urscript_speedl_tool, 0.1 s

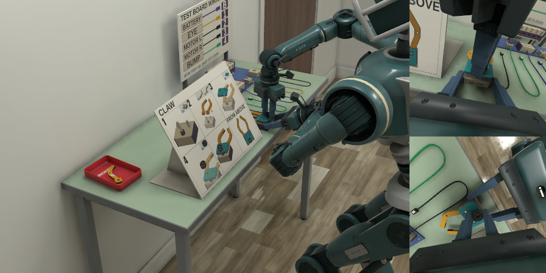R 201 942 1768, 0 100 0, 64 0 -77, 24. L 213 974 1762, -80 40 44, 48 1 87, 63. Base. Camera 999, -2 50 86, 100 3 0

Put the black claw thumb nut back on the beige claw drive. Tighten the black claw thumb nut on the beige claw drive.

speedl(in_tool([-0.004, 0.000, 0.000, 0.04, 0.00, 0.04]), a=5) # right
rq_move(255) # right
speedl(in_tool([0.000, 0.000, 0.000, 0.00, 0.00, 0.00]), a=5) # left
rq_move(131) # left
set_base([0.000, 0.000, 0.00])
